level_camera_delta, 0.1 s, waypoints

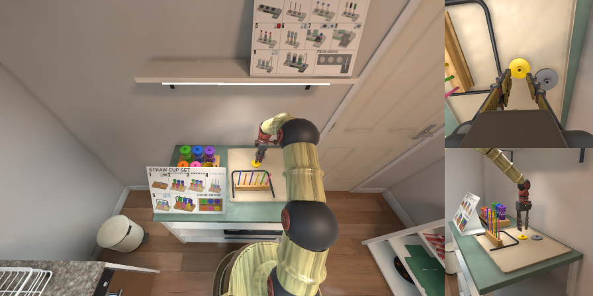R 255 831 651, 0 100 0, 5 0 100, 37. Base. Camera 916, 0 75 67, 100 0 0

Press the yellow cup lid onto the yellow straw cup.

R497514501501500500500 B500500500
